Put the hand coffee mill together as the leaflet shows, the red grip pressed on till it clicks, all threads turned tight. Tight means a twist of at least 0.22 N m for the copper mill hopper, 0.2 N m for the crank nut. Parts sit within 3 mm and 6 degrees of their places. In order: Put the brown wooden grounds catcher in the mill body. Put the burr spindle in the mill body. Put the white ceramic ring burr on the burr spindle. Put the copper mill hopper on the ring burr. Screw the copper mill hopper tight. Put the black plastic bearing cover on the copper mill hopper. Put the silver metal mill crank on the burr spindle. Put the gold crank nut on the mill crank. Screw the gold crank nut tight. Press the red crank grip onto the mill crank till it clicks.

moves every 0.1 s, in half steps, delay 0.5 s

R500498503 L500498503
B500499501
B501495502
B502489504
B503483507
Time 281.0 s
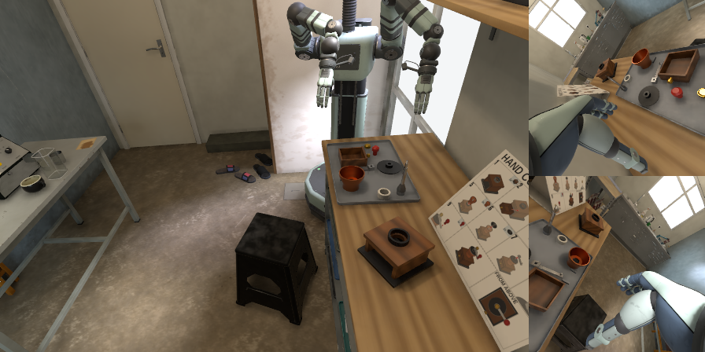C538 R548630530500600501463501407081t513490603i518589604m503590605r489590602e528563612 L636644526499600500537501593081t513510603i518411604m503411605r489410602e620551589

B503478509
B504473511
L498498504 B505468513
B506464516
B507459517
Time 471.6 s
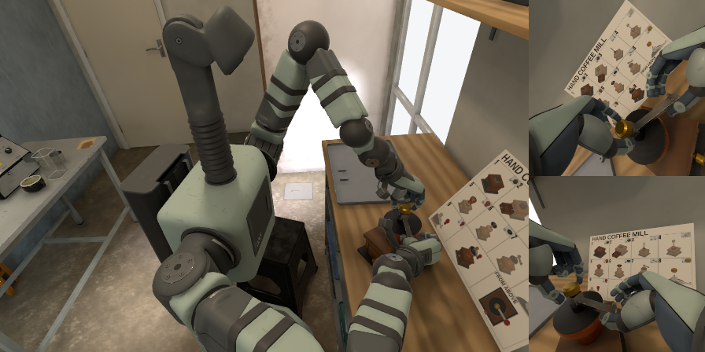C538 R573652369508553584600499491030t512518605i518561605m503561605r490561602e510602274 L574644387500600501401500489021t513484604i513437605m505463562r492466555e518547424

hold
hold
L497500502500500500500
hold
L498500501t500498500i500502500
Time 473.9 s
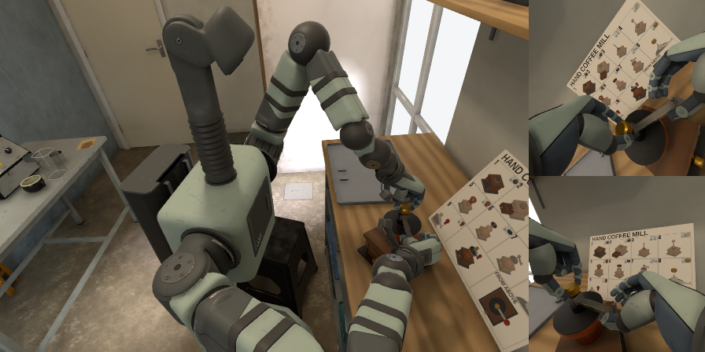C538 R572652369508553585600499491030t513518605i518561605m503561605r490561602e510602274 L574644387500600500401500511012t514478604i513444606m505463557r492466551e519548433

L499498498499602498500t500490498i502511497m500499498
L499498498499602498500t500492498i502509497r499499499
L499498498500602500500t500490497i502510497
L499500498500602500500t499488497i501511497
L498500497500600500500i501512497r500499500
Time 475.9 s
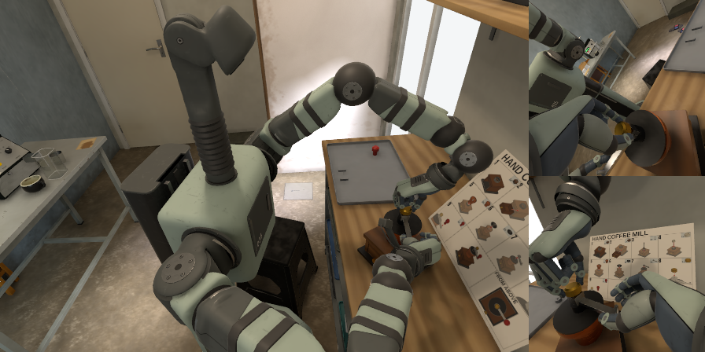C538 R573652369508553584600499491030t513518604i518561605m503561605r490561602e510602274 L574644387500600500593500464011t514477604i514446605m505462552r491464547e539566405

Lt500501500i500499500
hold
L496500498500498500500t500501500
L497500500500482500500i500499500
Rt500500501 L498500501502464499500t499503500i500497500
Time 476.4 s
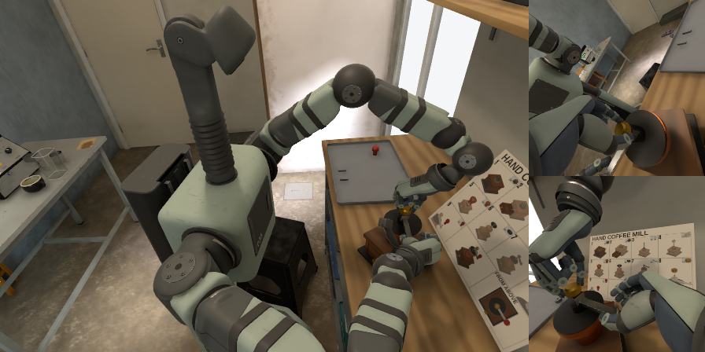C538 R573652369508553584600499491030t513518604i518561605m503561605r490561602e510602274 L574644387500600500593500463011t514478604i513445605m505462552r491464547e539566405

L498500501502444499500t499505500i500495500m500501503r500501502
L498500501500428500500t499505500i500494500m500501506r500501504
L497498502500414500500t499503500i499497500m500501507r500501504
Rt500500499 L497498502500406500500t499501500m500501506r500501505
L497498502500402500500m500500504r500501504
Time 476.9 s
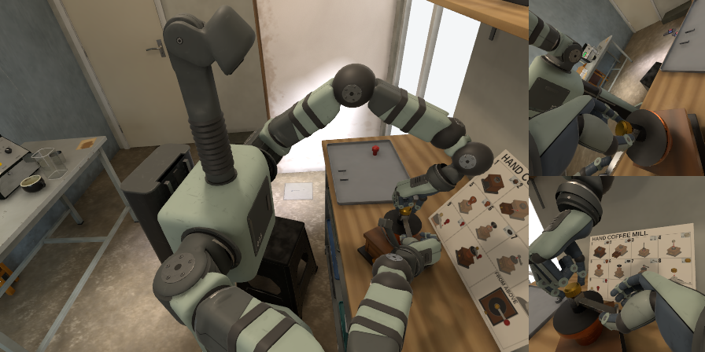C538 R573652369508553585600499491030t513518604i518561605m503561605r490561602e510602274 L574644387500600500595500467015t514480604i514443605m505462552r491464547e539566406

L497498500502400499500m500500503r500501504e481498600
L497498500502400499500
L497498500502400499500
L497498500500400497500
L497498500500400497500
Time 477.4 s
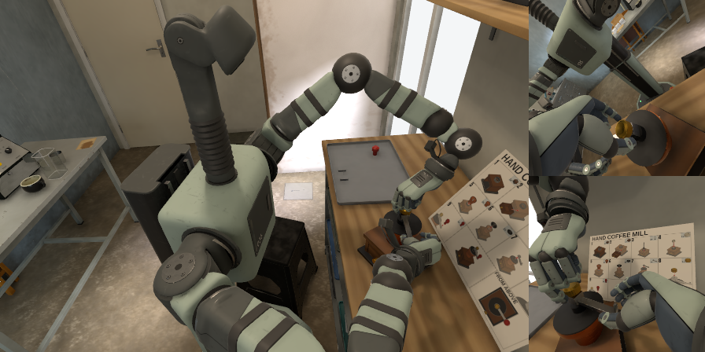C538 R573652369508553584600499491030t513518605i518561605m503561605r490561602e510602274 L574644387500600500594500535021t513484604i513438605m505464559r491465552e542566426

L497498500500400500500
L499500498500400500500
L500500497502400499500
L499498498502400499500
L499496498500400497500
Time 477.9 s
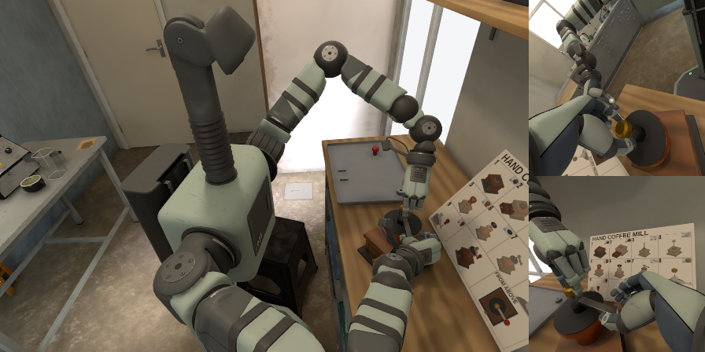C538 R573652369508553584600499491030t513518604i518561605m503561605r490561602e510602274 L574644387500600501527499596021t513485604i513438605m505464562r491466555e533564451

L499498498500398497500
L499498498502398499500
L498498497500400500500
L498498497499400498500e491478366
L499498498499400498500
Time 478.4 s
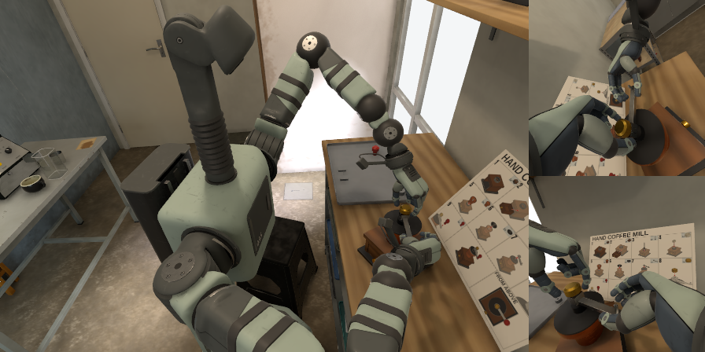C538 R573652369508553584600499491030t513518604i518561605m503561605r490561602e510602274 L574644387499600500432499573021t513485604i513438605m505464562r491466555e522556452

L500498500500406500500
L498500501500418500500
L498500501500438497500
L498498501500456497500
L497498502500476500500
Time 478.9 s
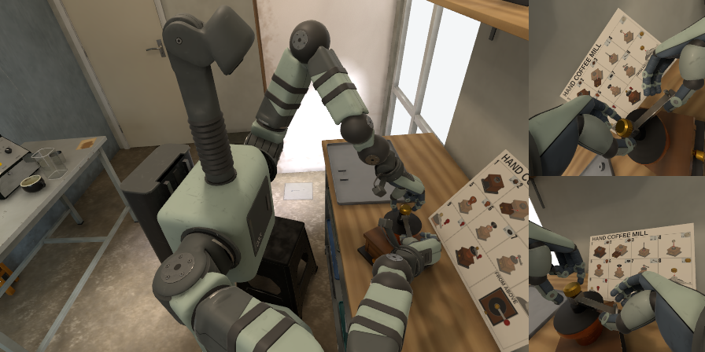C538 R573652369508553585600499491030t513518604i518561605m503561605r490561602e510602274 L574644387500600500400500498021t513485604i513438605m505464562r491466555e519547425

hold
hold
hold
hold
Lt500498500i500501500
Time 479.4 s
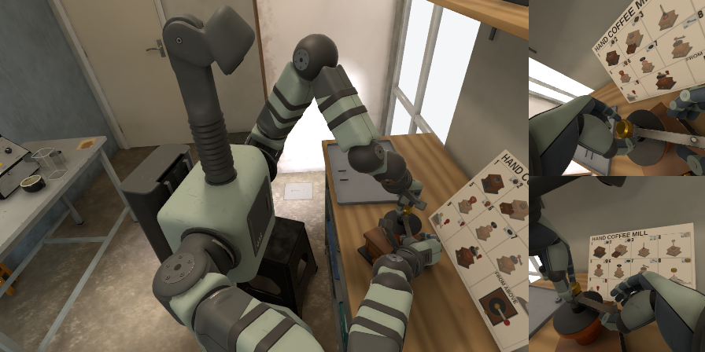C538 R573652369508553585600499491030t513518604i518561605m503561605r490561602e510602274 L574644387501600500423501437021t513485604i513438605m505464562r491466555e519550405

Lt500495500i500505500
hold
Lt500495500i500505500
Lt500496500i500505500
L498500501500504500500t500496500i500505500
L498500501500516500500t500499500i500502500
L498498501500532500500t500493498i501507498m500500499r500500499
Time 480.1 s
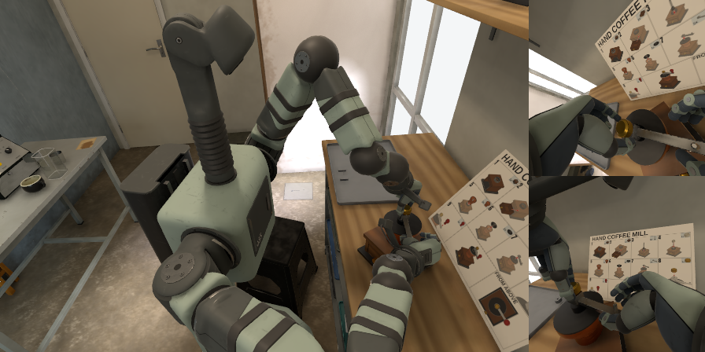C538 R573652369508553585600499491030t513518604i518561605m503561605r490561602e510602274 L574644387500600500425500434018t513482604i513440605m505464562r491466555e519550404

L497500502500552500500t501488496i502512496m500500497r500500497
L497500502498570501500t500486496i502514496
L497500502498586501500t500486496i502514496m500500497
L498498501498596501500m500500497r500500498e515504622
L498498501498600501500r500500498
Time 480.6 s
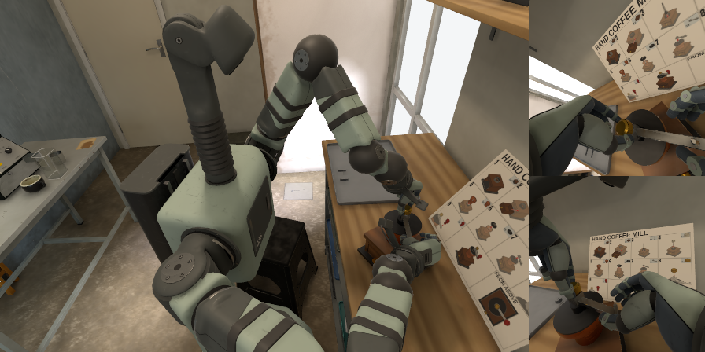C538 R573652369508553585600499491030t513518604i518561605m503561605r490561602e510602274 L574644387500600500420500440013t513479605i512443606m505464562r491466555e519550405

L498500501498602501500m500500497r500500498
L498500501500602500500
L498498501499602498500m500500497r500500498
Rt500501501 L497498500499602498500
L497498500500602500500
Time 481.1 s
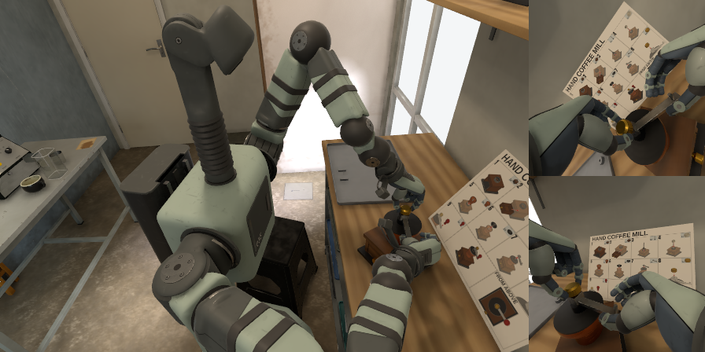C538 R573652369508553585600499491030t513518604i518561605m503561605r490561602e510602274 L574644387499600500402499519011t513477604i513444605m505464557r491466552e520549434

L497500500500602500500m500499499r500499498
Rt500501500 L499500498500602500500
L497498500500602500500
L496498498500602500500
L496498498500600500500i502514496r500499499
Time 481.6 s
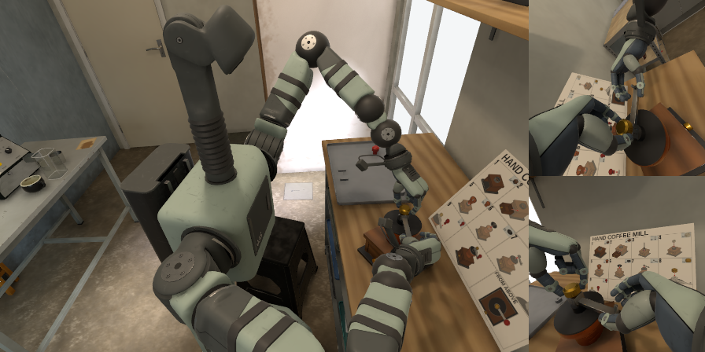C538 R573652369508553584600499491031t513517605i518561605m503561605r490561602e510602274 L574644387500600500457500590011t513477604i513444605m505464554r491466549e525561457

Rt500501499 L494498499500600500500
L494498499498602501500
L494498499498602501500
L497498500500600500500
L496498501500598500500
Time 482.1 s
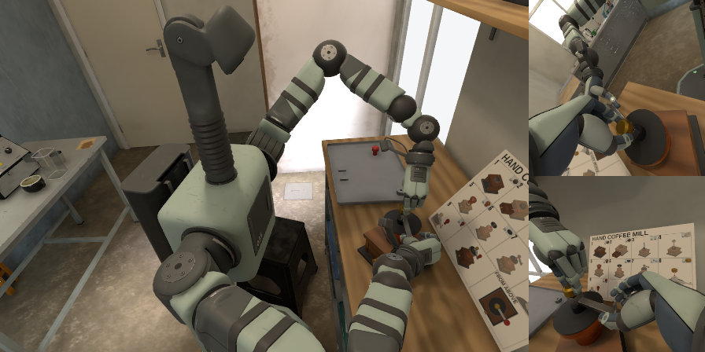C538 R573652369508553584600499491030t513518605i518561605m503561605r490561602e510602274 L575644387500600500548499588011t513477604i513444605m505463553r491465547e536565445

L494498499501590502500
L496498501501578502500
L497498502500552500500t498489498i502512497m500499499
L497498502500526500500t498491498i502510497
Rt499502500 L498498504500514500500t497490497i502512496
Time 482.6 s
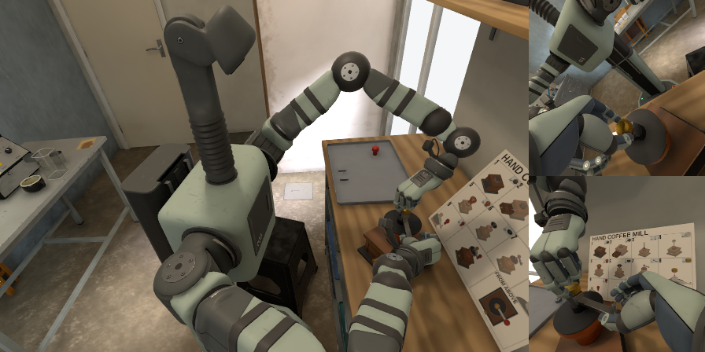C538 R573652369508553584600499491031t513517604i518561605m503561605r490561602e510602274 L575644387501600500598500522012t514477604i512444605m505463553r491464547e542566425

L499500506500512500500t497488496i502513496
Rt499502500 L499500506500512500500t500488497i502513496
L499498506500510500500t503491498
L499498506500506500500t504491498i502513496
Lt504490498
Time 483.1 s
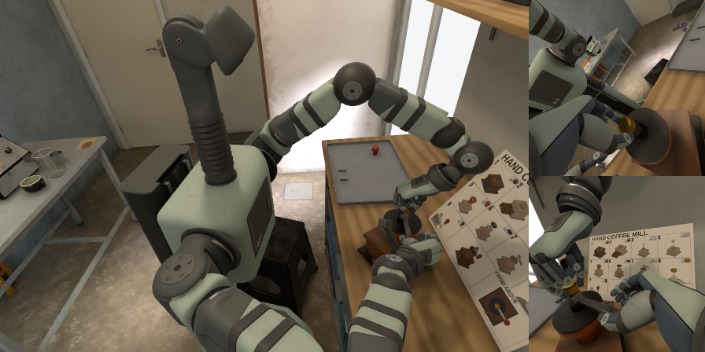C538 R572652369508553585600499491031t513517604i518561605m503561605r490561602e510602274 L574644386500600500596500471010t514477604i513445605m505462552r491464547e540566408

Rt500501500 Lt504490497
Lt504489497
Lt504491498i502511497
L498500504500500500500t503493498i501509497
hold
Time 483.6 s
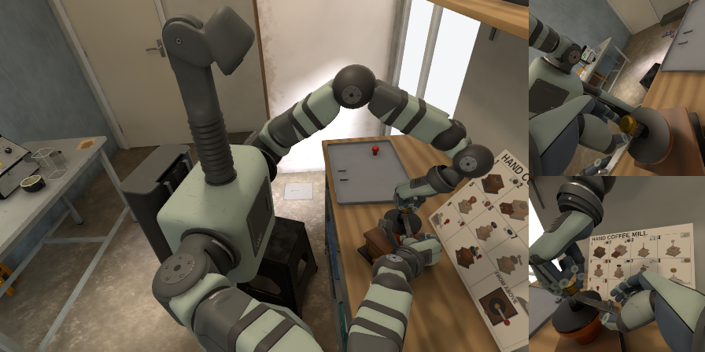C538 R573652368508553585600499491030t512518604i518561605m503561605r490561602e510602274 L574644386499600500593501462005t510473603i513448605m505462552r491464547e539566404

Lt503491498
hold
Lt502493498i501507498
Rt501500500 Lt501497499i501503499
L502498506499496498500t500501500i500499500
hold
Rt500499500 L499500506500498497500t500501500i500499500
Lt500502500
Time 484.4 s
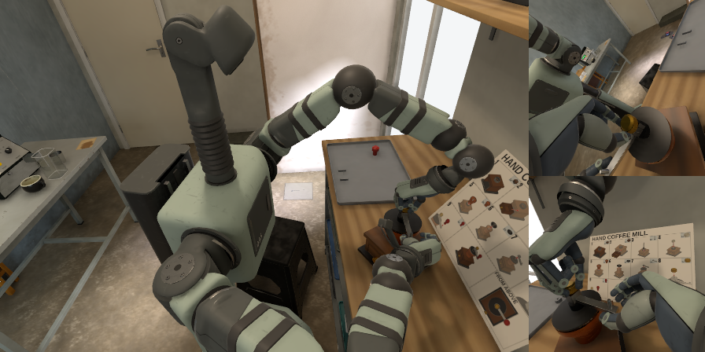C538 R573652369508553585600499491029t512519604i518561605m503561605r490561602e510602274 L574644386499600500592501461004t512472604i513450604m505462552r491464547e539566404

L500500503500498500500t500503500i500498500
L500498503500484500500t501507500i500494500m500500502r500501502
L500498503500466500500t501508500i500490500m500500503r500501504
L498500501499446498500t501507500i500491500m500502506r500502505
L497500502500426500500i500496500m500502506r500502505
L497498502500410500500m500501506r500501505
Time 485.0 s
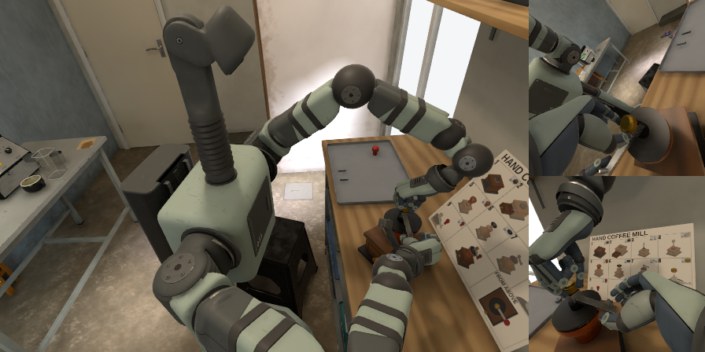C538 R573652369508553585600499491030t513518604i518561605m503561605r490561602e510602274 L574644387500600500592500462008t511475604i513447605m505462552r491464547e539566404

L498498501502398499500m500500504
L497498500502394499500m500500503
L496498501499392498500
L496498501499400498500
L497498500500412500500e471498575
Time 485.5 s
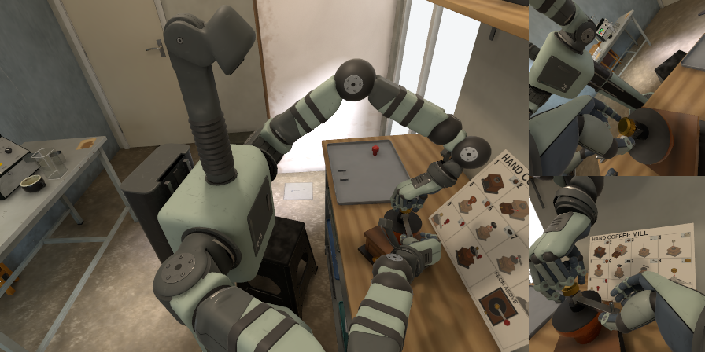C538 R573652369508553585600499491030t513518604i518561605m503561605r490561602e510602274 L574644387500600500600500500020t512483604i513437605m505463558r491466552e542567416

L499498498500430500500
L499500498502448499500
L499500498502470499500
hold
hold
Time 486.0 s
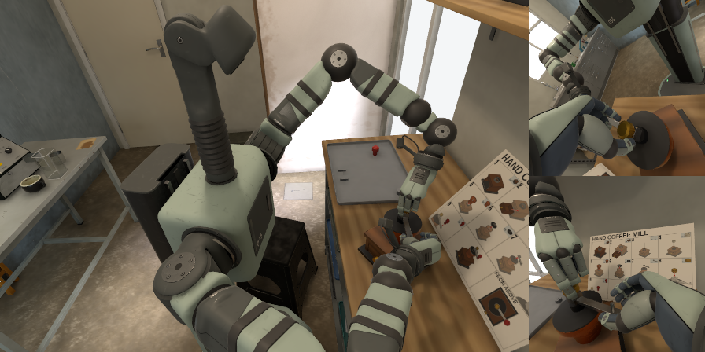C538 R573652369508553584600499491030t513518604i518561605m503561605r490561602e510602274 L574644387500600500558500582021t512484604i513438605m505464562r491466555e537564442

L497498500
hold
hold
hold
hold
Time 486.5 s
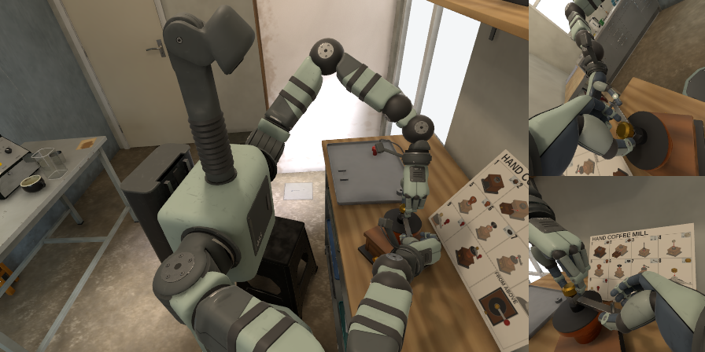C538 R573652369508553584600499491030t513518604i518561605m503561605r490561602e510602274 L574644387500600500520500598021t512484604i513438605m505464562r491466555e532563451

L498498497
L496498495
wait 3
L498498504
L499498508498502501500
hold
